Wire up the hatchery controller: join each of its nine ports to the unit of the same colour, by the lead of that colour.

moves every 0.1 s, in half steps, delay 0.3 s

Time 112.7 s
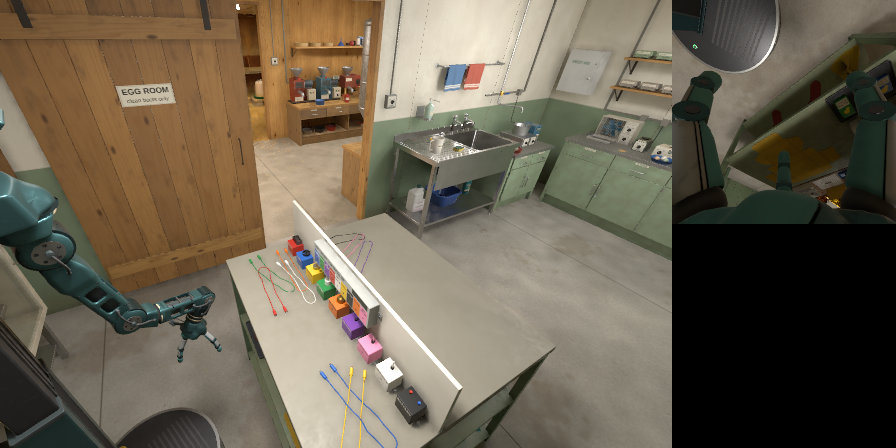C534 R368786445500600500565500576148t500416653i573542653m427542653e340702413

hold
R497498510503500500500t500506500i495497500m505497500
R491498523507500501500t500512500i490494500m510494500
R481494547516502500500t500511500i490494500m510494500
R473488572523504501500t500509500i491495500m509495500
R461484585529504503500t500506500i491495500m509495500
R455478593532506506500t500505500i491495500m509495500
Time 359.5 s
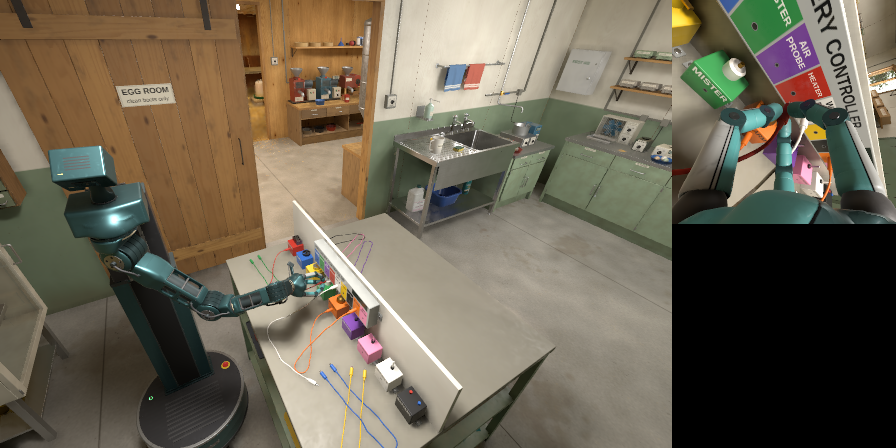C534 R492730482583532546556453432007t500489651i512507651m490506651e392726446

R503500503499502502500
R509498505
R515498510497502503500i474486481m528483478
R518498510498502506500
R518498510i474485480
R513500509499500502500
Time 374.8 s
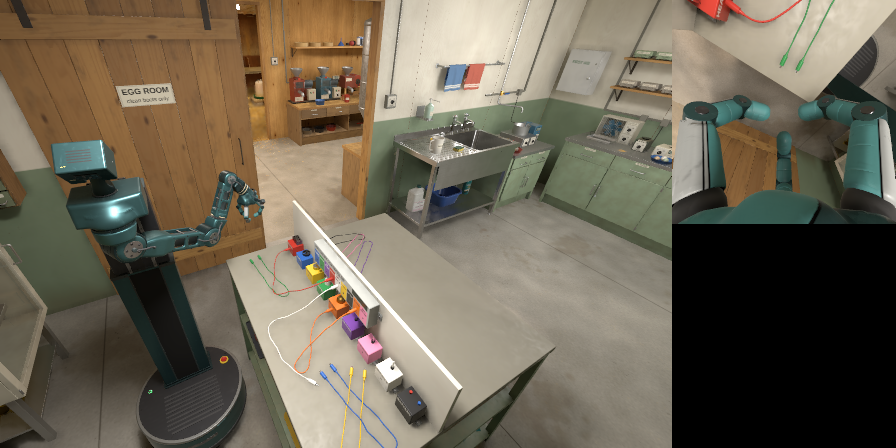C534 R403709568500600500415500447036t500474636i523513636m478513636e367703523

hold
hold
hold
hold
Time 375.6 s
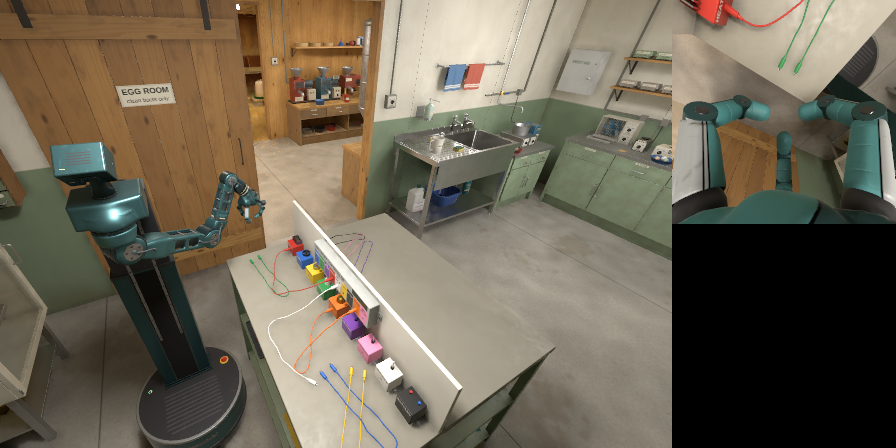C534 R403709567500600500415500447036t500474636i523513636m478513636e366704522

R500614497
R500612500
R499598502
R500578500
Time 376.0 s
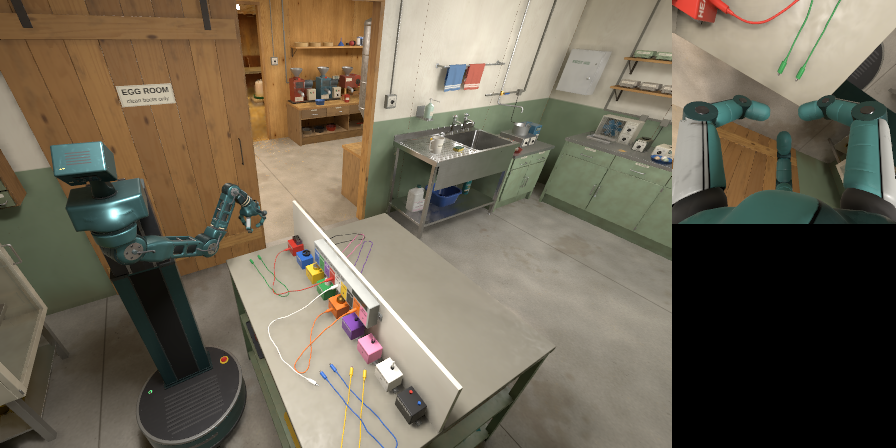C534 R403729567500600500415500447036t500474636i523513636m478513636e362718515

R500544500
hold
R500500500
hold
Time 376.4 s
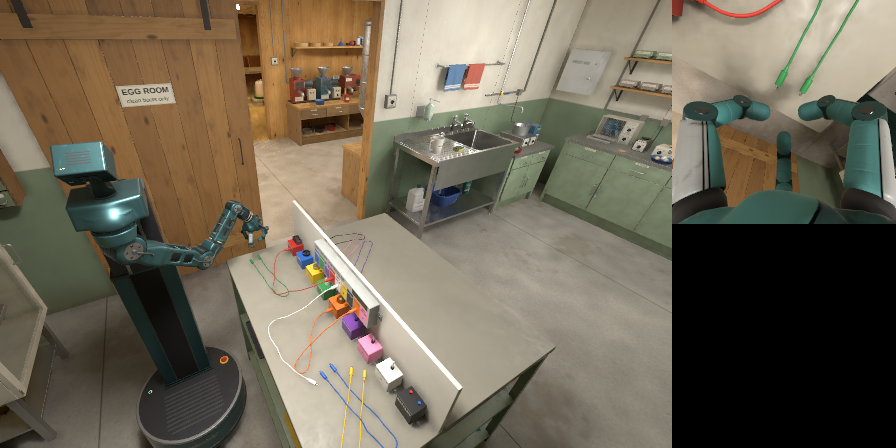C534 R403747567500600500415499447036t500474636i523513636m478513636e359724510

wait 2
R503510497
R505526497500498500500
R508546494
R512558492500496500500
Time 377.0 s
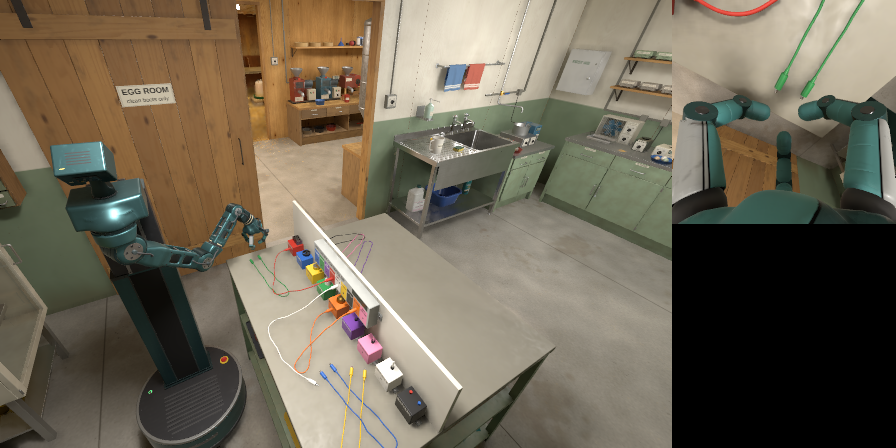C534 R403749567500600500415500447036t500474636i523513636m478513636e359726509

R512562492
R511560493501496498500
R507550495
R503538497
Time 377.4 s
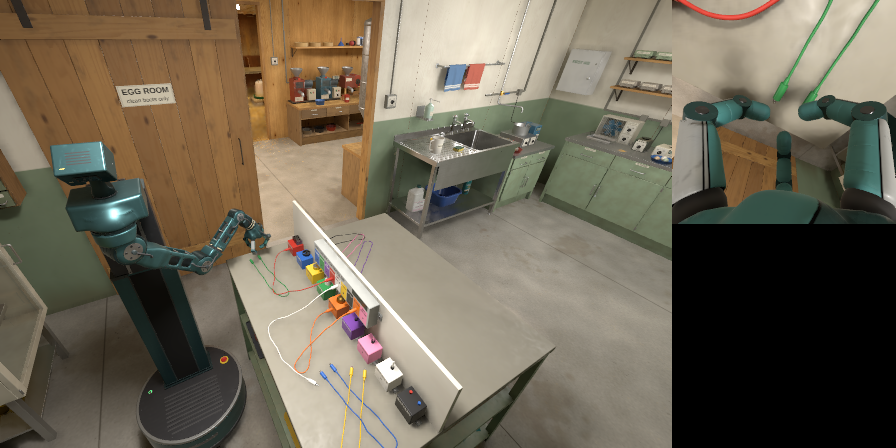C534 R405759566500600500416500445036t500474636i523513636m478513636e358729505

R501524498500500500500
R500518500
R500514500
R498510499
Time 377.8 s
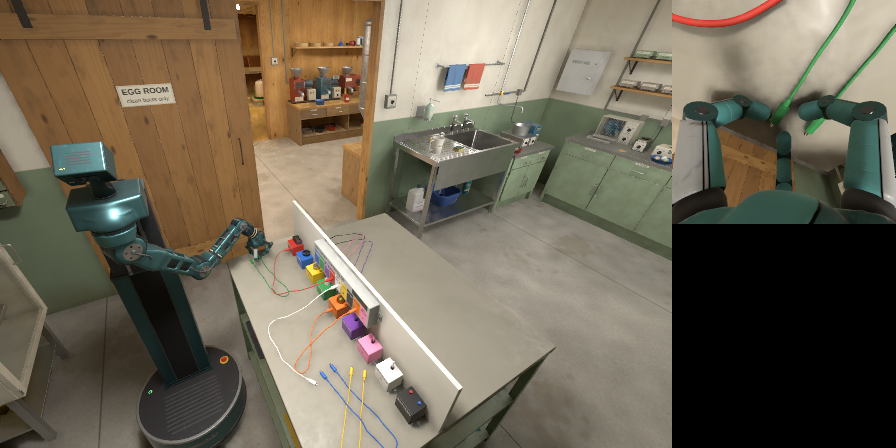C534 R407769565500600500417500444036t500474636i523513636m478513636e357732503

R498504499
hold
Rt500503500i498499500m502499500
Rt500505500i496498500m504498500
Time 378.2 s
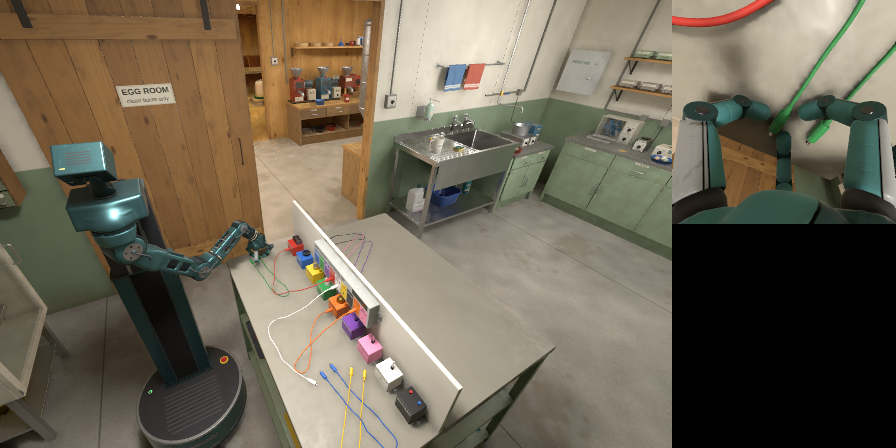C534 R407771565500600500417500444036t500474636i523513636m478513636e357732502

hold
R500502500t500503501i496498501m504498501
Rt500503501i496498501m504498501
Ri496498500m504498500
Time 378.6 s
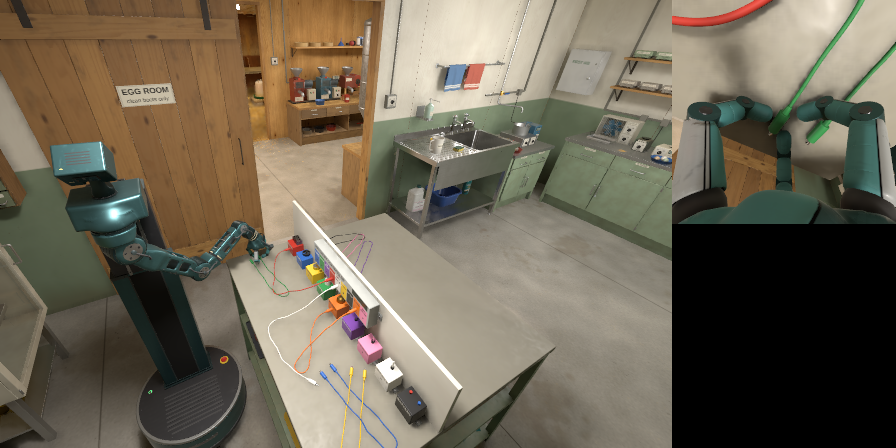C534 R407771565500600500417500444028t500478636i520512636m481511636e357732502

Rt500503500i496498500m504498500
Rt500504500i496498500m504498500
Rt500504500i496498500m504498500
Rt500499500i499500500m501500500
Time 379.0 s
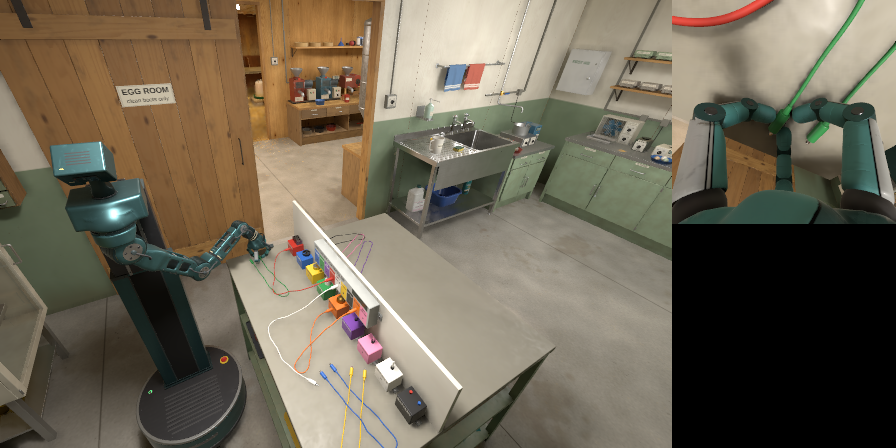C534 R407771565500600500417500444020t500481636i516509636m485509636e357732502

Rt500501498i498499498m503499498
Rt500503497i495497496m505497496
hold
Rm504498498
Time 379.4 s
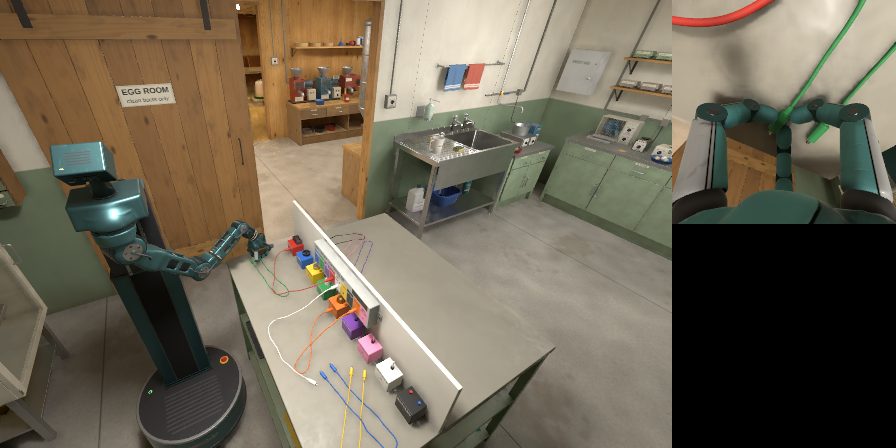C534 R407771565500600500417500444017t500482636i514508636m486508636e357732502

Ri497498499m502499500
Rt500502499i498498499m501499500
Rm500499500
R500502500t500503499m501499499
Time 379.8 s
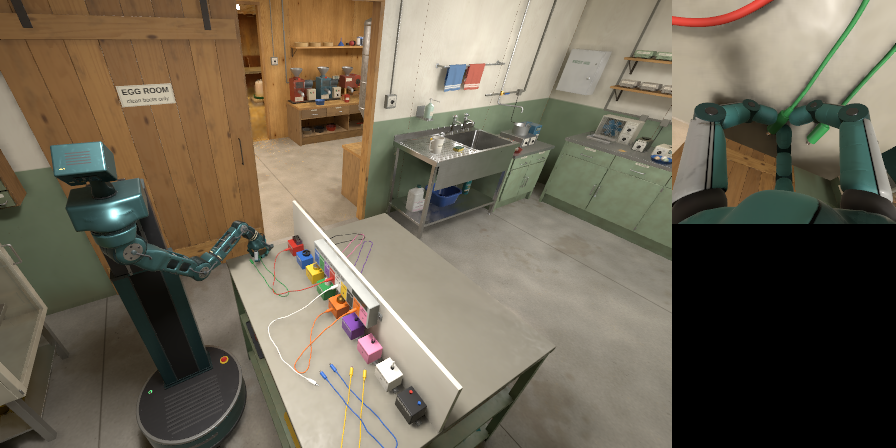C534 R407772565500600500417500444014t500482635i513507635m488507635e357732502

Ri497498498m502498499
Rt500504499i497497498
Ri497497498
Ri497497498
Ri497497498
Ri497497497m502498498
Ri497497497m502498498
Ri497497498m502498499
R500496500i497497498m502498499
